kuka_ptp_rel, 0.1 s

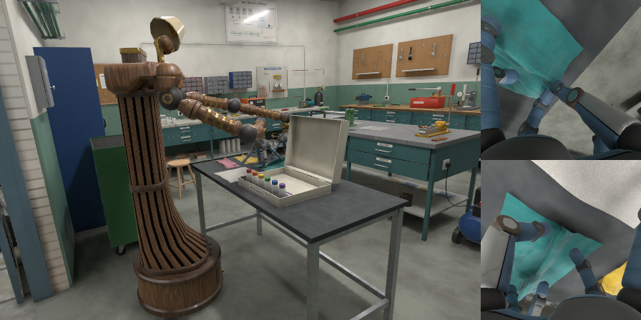R joints 12 61 -85 86 61 -92 -24, 643 97 42, 0 0 -100, -10 100 0, 49, tips 0 -34 178, 146 0 158, 0 34 178, -145 0 158. L joints 23 77 -96 59 81 -78 -45, 847 163 60, 0 0 -100, -13 99 0, 0, tips 0 -8 175, 116 0 177, 0 -26 175, -124 0 174. Torso joints 363. Base. Camera 203 -1811 590, 14 96 -26, 99 -16 -5

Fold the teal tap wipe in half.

R: PTP_REL {A1 -0.11, A2 -0.27, A3 -0.14, A4 -0.62, A5 -0.27, A6 0.46, A7 -0.37}
R: GRIP(38.7)
R: SET_thumb({thumb_x 0.0, thumb_y 4.3, thumb_z -2.9})
R: SET_index({index_x -1.3, index_y 0.0, index_z 1.3})
R: SET_middle({middle_x 0.0, middle_y -8.2, middle_z -3.9})
R: SET_ring({ring_x 3.2, ring_y 0.0, ring_z 2.2})
L: PTP_REL {A1 0.02, A2 -0.01, A3 -0.01, A4 0.09, A5 -0.03, A6 0.00, A7 0.07}
